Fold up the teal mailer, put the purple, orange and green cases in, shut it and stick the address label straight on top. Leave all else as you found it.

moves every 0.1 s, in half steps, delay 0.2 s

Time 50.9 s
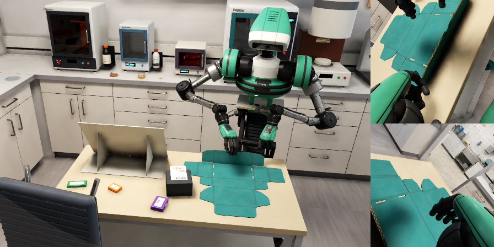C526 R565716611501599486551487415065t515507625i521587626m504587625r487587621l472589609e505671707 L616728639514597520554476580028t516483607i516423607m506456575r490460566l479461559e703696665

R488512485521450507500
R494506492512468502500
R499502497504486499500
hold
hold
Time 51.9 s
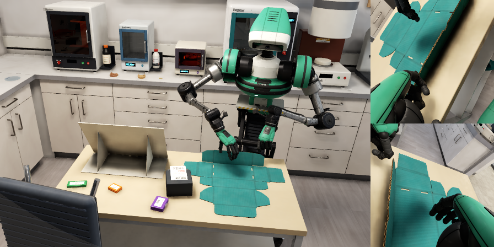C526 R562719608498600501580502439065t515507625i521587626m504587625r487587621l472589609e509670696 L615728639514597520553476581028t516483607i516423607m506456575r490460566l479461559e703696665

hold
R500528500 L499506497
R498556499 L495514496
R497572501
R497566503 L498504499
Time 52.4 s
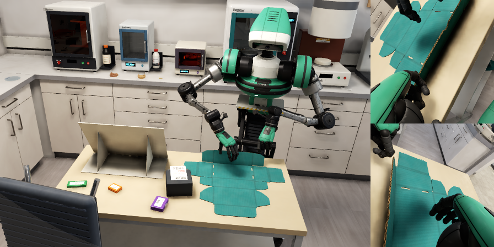C526 R562725608498600502580502439065t515507625i521587626m504587625r487587621l472589609e510672696 L615729638514597520553476581028t516483607i516423607m506456575r490460566l479461559e703697665

R500556513e504510508
R500544517
R499528515
R502518507
hold
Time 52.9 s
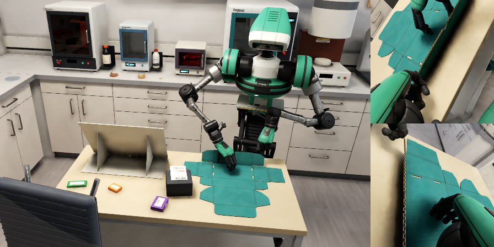C526 R562738611498600501579502439065t515507625i521587626m504587625r487587621l472589609e511675698 L615730638514597520553476581028t516483607i516423607m506456575r490460566l479461559e703697665

hold
hold
R500514500i499501499m500501500
R499532502
R499538502
R497538503m500504501
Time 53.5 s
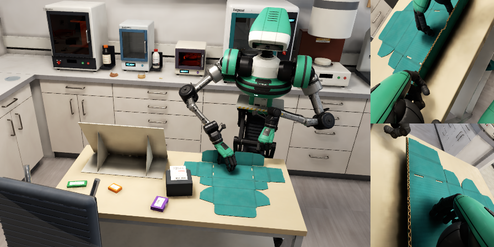C526 R562739610499600500580501439063t515507625i521585625m504585625r487587621l472589609e511676699 L615730638514597520553476581028t516483607i516423607m506456575r490460566l479461559e703696665

Ri499504501m500505501
Rt500501500m500506502
Ri499505501m500507502
Ri499506501
Ri499507501m500507502
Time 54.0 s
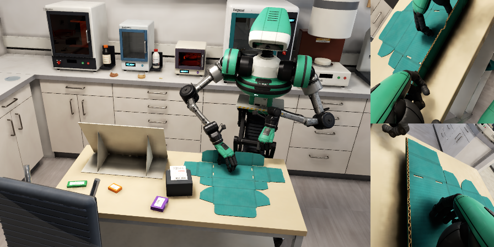C526 R563739610500600499580499439063t515506624i521584625m504584624r487587621l472589609e511676699 L615730639514597520553476581028t516483607i516423607m506456575r490460566l479461559e703697665

Ri499507501m500508502
Rt500502500i499508500
Rm500509501 L498504482499498502500
Ri499509500 L495508460497494503500
L493512442494492504500
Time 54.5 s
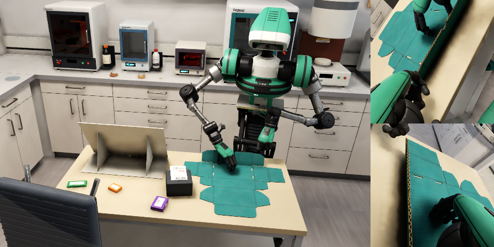C526 R562739610501600499580499439063t515507624i521584625m504585625r487587621l472589609e511676699 L615730639513597520553476581028t516483607i516423607m506456575r490460566l479461559e703696665

R497536503t500501501i498509500m500509502 L491512435492490506500
L486514433489486507500
Rt500500501i498509500 L477512428484478509500
L463510431480472510500
Ri500506499m500504501 L447508445478470509500
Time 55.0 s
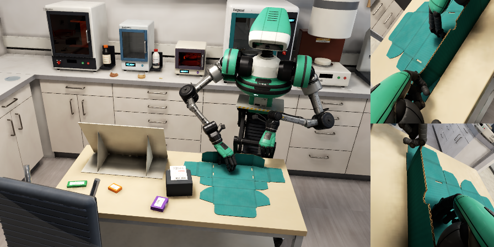C526 R562739610500600499580499439065t515508625i520588626m504587625r487587621l472589609e511676699 L612732625507599513547485587028t516483607i516424607m506456575r490460566l479461559e700697663

Rt500505500i501500500m500499500 L438506465483476507500
Rt500512499i501496500m500497500 L439504480490484503500
Rt500519498i501492500m500496500 L442502496497490501500
Rt500518498 L446500515
Rt500513499i500493500m499497500 L459500519i500499501e467504499
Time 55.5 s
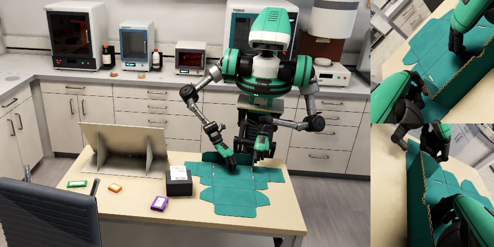C526 R562739610500600499579499439065t516507625i520589625m505586625r487587621l472589609e511676699 L599734615500600500528500596028t516483607i516423607m506456575r490460566l479461559e685701663

Rt500505500m499499500 L479502512e486500497
R495536507t500500501i500496501m499500501
Rt500498501m500501501
Rt500497501i501498501
Rt500497500i501499500
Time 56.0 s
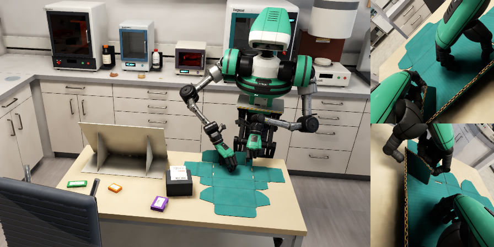C526 R563739610500600499579499439056t515514624i520587625m504584625r487587621l472589609e512676698 L593733618500600500527500596029t516483607i516422608m506456575r490460566l479461559e681702663

Rt500496500m500503500 Li500501500
Rt500495500 L496504494m500500499
L494504494i500501499
Ri500500501
hold
R493538508t500495501 Lm500500501
Lt500497500i500502500
